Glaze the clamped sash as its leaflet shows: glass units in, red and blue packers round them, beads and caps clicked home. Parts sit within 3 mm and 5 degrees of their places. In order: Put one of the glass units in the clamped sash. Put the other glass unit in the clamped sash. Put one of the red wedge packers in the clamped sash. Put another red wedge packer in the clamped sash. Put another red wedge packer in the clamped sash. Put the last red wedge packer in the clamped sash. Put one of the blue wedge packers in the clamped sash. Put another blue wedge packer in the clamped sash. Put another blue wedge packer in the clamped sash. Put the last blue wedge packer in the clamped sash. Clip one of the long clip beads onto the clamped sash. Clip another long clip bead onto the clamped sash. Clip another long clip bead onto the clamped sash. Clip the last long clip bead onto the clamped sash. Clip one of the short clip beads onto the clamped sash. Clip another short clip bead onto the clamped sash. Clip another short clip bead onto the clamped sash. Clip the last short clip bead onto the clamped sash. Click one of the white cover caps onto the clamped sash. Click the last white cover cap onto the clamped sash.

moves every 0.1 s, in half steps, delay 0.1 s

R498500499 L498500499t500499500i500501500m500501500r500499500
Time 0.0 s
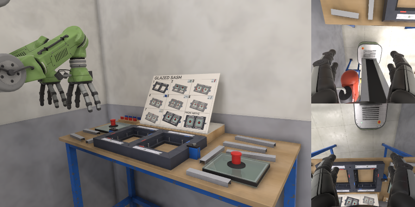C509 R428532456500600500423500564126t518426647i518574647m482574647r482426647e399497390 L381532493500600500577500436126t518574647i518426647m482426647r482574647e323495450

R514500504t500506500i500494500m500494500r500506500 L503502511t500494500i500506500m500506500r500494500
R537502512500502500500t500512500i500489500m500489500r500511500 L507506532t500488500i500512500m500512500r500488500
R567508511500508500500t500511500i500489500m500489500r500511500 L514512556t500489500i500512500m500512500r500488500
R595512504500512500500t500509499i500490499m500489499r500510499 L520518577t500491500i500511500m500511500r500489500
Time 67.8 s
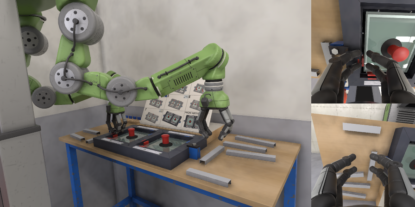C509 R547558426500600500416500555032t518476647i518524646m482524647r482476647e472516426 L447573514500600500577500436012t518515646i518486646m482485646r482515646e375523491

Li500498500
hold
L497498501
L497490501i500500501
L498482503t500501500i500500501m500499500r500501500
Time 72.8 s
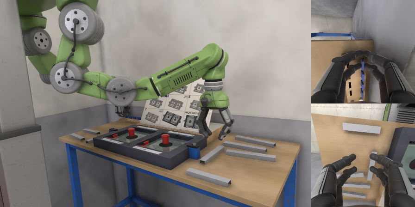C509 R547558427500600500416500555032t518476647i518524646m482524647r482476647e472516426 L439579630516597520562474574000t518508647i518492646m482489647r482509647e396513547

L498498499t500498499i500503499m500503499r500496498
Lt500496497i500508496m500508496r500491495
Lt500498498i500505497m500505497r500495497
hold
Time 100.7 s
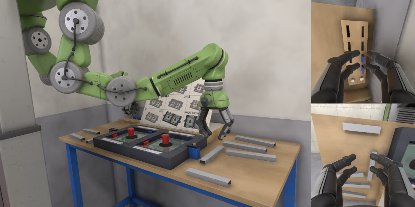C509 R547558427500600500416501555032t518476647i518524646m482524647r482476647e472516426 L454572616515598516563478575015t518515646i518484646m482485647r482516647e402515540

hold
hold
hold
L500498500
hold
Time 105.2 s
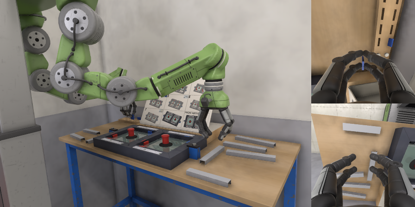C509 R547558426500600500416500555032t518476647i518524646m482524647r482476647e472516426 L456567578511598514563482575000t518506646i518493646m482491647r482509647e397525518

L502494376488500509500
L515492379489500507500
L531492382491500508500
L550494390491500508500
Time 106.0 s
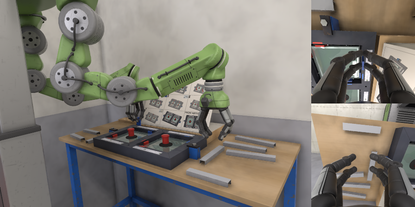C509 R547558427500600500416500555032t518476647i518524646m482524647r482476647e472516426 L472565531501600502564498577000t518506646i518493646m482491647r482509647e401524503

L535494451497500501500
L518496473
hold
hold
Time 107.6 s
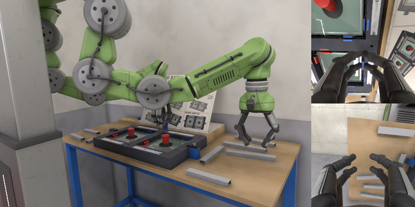C509 R574558404500600500417500555032t518476647i518524646m482524647r482476647e497516406 L507564500500600501564500577000t518506646i518493646m482491647r482509647e433522481

B500452499
B501458500
B500466500
B500476500
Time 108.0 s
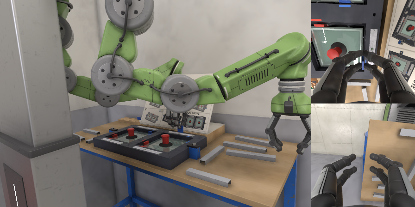C509 R590558391500600500417500555032t518476647i518524646m482524647r482476647e513516392 L522564487500600501564500577000t518506646i518493646m482491647r482509647e449522467

B500487500
hold
hold
hold
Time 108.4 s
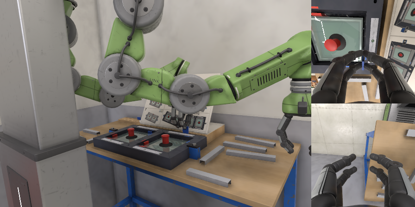C509 R593558388500600500417500555032t518476647i518524646m482524647r482476647e518516388 L526564484500600501564500577000t518506646i518493646m482491647r482509647e454523463

hold
hold
hold
hold
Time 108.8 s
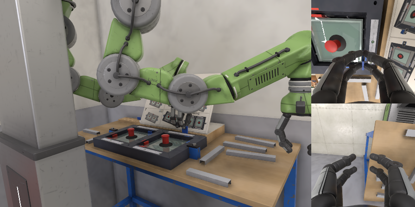C509 R593558388500600500417500555032t518476647i518524646m482524647r482476647e518516388 L525564484500600500564500577000t518506646i518493646m482491647r482509647e454522463

hold
hold
hold
L496512500
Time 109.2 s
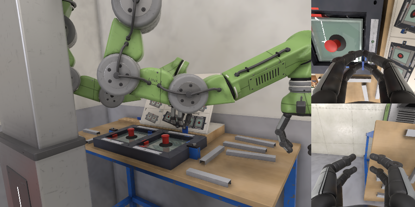C509 R593558388500600500417501555032t518476647i518524646m482524647r482476647e518516388 L525564484500600500564500577000t518506646i518493646m482491647r482509647e454522463

L496526500
L496520500
hold
hold
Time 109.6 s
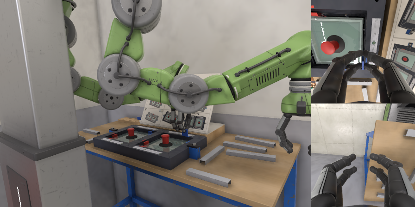C509 R593558388500600500417500555032t518476647i518524646m482524647r482476647e518516388 L525568484500600500564500577000t518506646i518493646m482491647r482509647e453524463

hold
L498506499498500499500
L499514497
L498516499
L497516501
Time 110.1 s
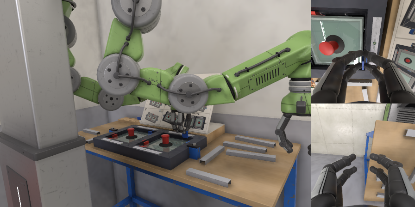C509 R593558388500600500417500555032t518476647i518524646m482524647r482476647e518516388 L525570484500600500564500577000t518506646i518493646m482491647r482509647e453525463

L497512501
L498510499
L498508499
L497506501
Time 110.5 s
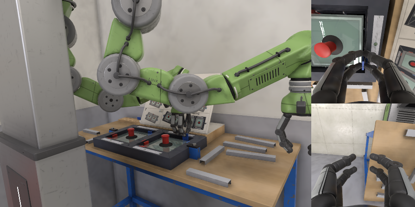C509 R593558388500600500417500555032t518476647i518524646m482524647r482476647e518516388 L525573484500600500564500577000t518506646i518493646m482491647r482509647e453527463

Lt500500499i500501499m500503498r500496498
Lt500505500i500496500m500498499r500502499
Lt500508500i500493500m500495499r500506499
Lt500507501i500493501m500495500r500506500
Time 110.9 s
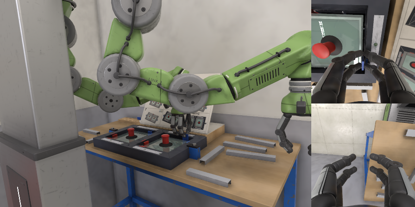C509 R593558388500600500417500555032t518476647i518524646m482524647r482476647e518516388 L525573484500600500564500577002t518509646i518491646m482490647r482510646e453527463

hold
Lm500498500
hold
Lt500501500
hold
Lt500501500
R498498503
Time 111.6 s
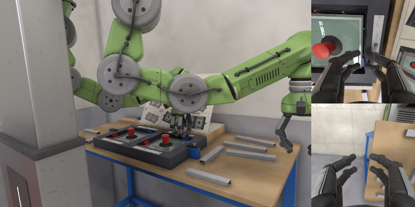C509 R593558388500600500417500555032t518476647i518524646m482524647r482476647e518516388 L525573484500600500564500577013t518514646i518486647m482486647r482515646e453527463

R500502521500496500500 L498490499
R503506543500488500500 L494482503500498500500t500501500i500499500m500499500r500501500
R508510567500478500500 L475482520500490500500
R510514587501468498500 L456484537499478502500
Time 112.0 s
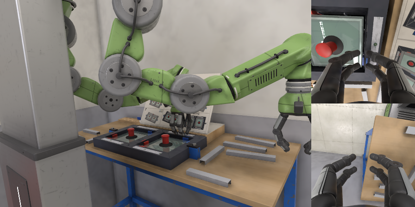C509 R594559394500600500413500550032t518476647i518524646m482524647r482476647e519517389 L524571485500600500563500577014t518515646i518485647m482485647r482515647e453526463

R510516603501458498500 L440490551497462501500
R510516610501450498500 L433496560497450501500
R513516614501446498500 L429500563496444502500
R513518614501446498500 L430498561495442504500
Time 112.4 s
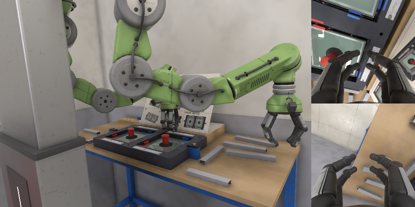C509 R597563417500600499402500519032t518476647i518524646m482524647r482476647e523517396 L511570496500600498537502593015t518515646i518485647m482485647r482515647e445528465

R513518614501446498500 L428500560496442502500e468500511
R513518614503444499500 L429500558496444502500e468498511
R514518612503444499500e519496527 L428498560495444501500e469490510
R513518614503446499500e536486558 L430498561496442500500e472494512
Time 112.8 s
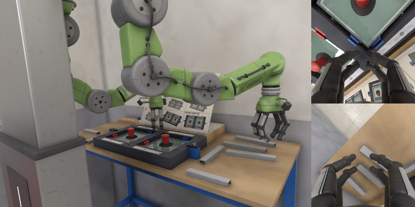C509 R599567441500600500402500479032t518476647i518524646m482524647r482476647e530516406 L496570509501600494495506600015t518515646i518485647m482485647r482515647e437528467

R514518615501448498500e539476564 L428500560497442501500e475500511
R515518613502450497500 L428502560497444501500e477498512
R512516604504458498500 L430500561497444501500e477494512
R510516591504470498500 L429500558497444498500
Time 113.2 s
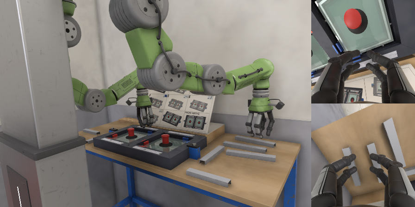C509 R602572466500600499417499444032t518476647i518523646m482524647r482476647e538511420 L481570522505600492454509588015t518515646i518485647m482485647r482515647e431528469

R507518569504482498500 L428498560497444498500
R505516547503490499500 L430498561498444499500
R503508523 L435500564498444499500
R501500505 L444498569498444499500
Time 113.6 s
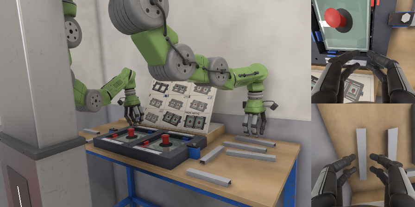C509 R604576479499600500425499434032t518476647i518523646m482524647r482476647e544505430 L466570535510599492422512561015t518515646i518485647m482485647r482515647e427528473

L451498576499444497500
R498500496501500498500 L459498578499444497500
L471498582499444497500
L485498586500442496500
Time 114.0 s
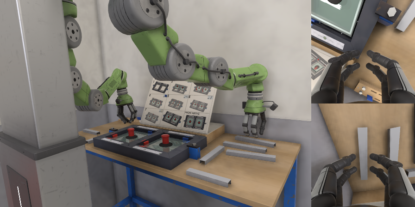C509 R604576479500600500425500434032t518476647i518524646m482524647r482476647e544506430 L457570552515599495404515523015t518515646i518485647m482485647r482515647e426529482

L500498588502442497500
L513498586502444497500
L523498585504444498500
L528496583505444496500
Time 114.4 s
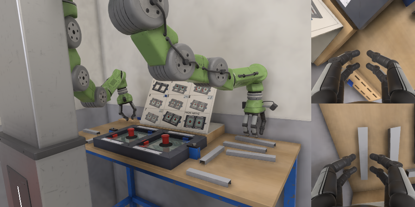C509 R604576479500600501425501434032t518476647i518524646m482524647r482476647e544506430 L457570571518598502403518481015t518515646i518485647m482485647r482515647e427527496

L533496582505442496500
L536496581505442496500
L537498579505444496500
L535500576506448497500
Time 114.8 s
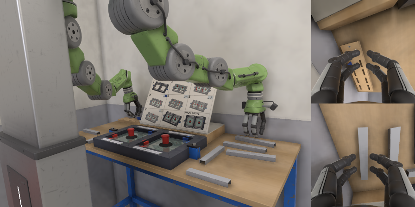C509 R604576479500600501425501434032t518476647i518524646m482524647r482476647e544506430 L464570590517598510420520443015t518515646i518485647m482485647r482515647e431521508

L527504562505462499500
L521508544504478498500
L513506521504490498500
L507502504
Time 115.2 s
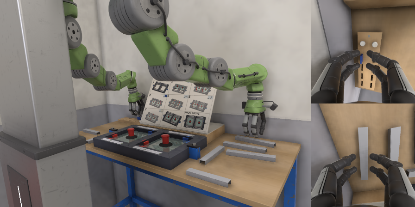C509 R604576480500600500425501434032t518476647i518524646m482524647r482476647e544506430 L468572603515598516437521425015t518515646i518485647m482485647r482515647e436511518

hold
hold
R499498497
hold
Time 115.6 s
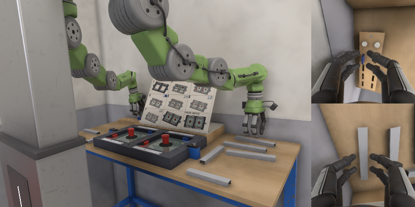C509 R604576479500600501425501434032t518476647i518524646m482524647r482476647e544506430 L469572603515597517438523425015t518515646i518485647m482485647r482515647e436510518

L500498496
L501498494
hold
hold
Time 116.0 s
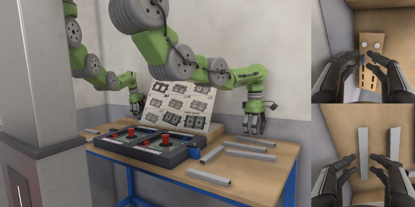C509 R604576479500600500425501434032t518476647i518524646m482524647r482476647e544506430 L469572603515597517437523425015t518515646i518485647m482485647r482515647e436511518

hold
L499514502502500501500
L501528505
L501530505
L501520503
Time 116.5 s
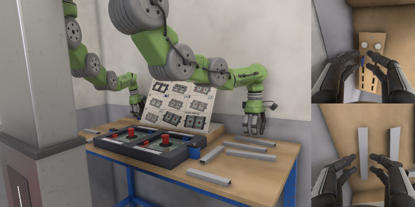C509 R604576479500600501425501434032t518476647i518524646m482524647r482476647e544506430 L469575604514597517437522425015t518515646i518485647m482485647r482515647e437510519

L499512497
hold
hold
L499496497t500497500i500503500m500503500r500497500
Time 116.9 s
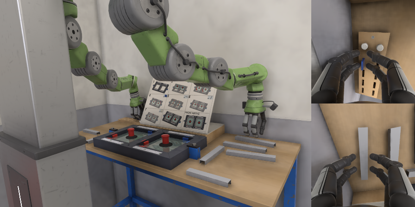C509 R604576479500600500425501434032t518476647i518524646m482524647r482476647e544506430 L470579604515597517437523425015t518515646i518485647m482485647r482515647e437509520

Lt500495500i500505500m500505500r500495500
Li500505500
Lt500495500i500505500m500505500r500495500
Lt500495500i500506500m500505500r500495500
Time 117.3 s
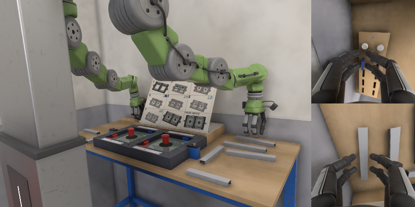C509 R604576479500600500425501434032t518476647i518524646m482524647r482476647e544506430 L470579604515597517437523425007t518511646i518488647m482488647r482512647e437509520

Lt500495500i500506500m500505500r500495500
Lt500499500i500502499m500502499r500498499
Lt500498498i500505497m500507497r500494497
Lt500494496i500511494m500512494r500488494
